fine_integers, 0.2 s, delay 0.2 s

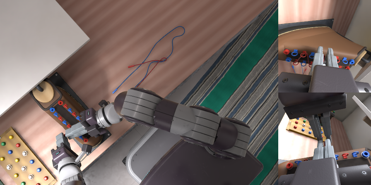R 431 159 1036, 37 88 -28, 70 -7 71, 6. L 440 193 1030, 68 -24 -70, 70 -6 71, 11. Base. Camera 258 -5 2266, 8 -9 -99, -73 -69 0
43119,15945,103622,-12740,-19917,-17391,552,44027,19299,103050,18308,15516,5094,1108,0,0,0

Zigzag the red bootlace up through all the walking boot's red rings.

43107,15613,103645,-12605,-19835,-17449,0,44117,19072,103137,18318,15603,5245,1552,-2,2,0
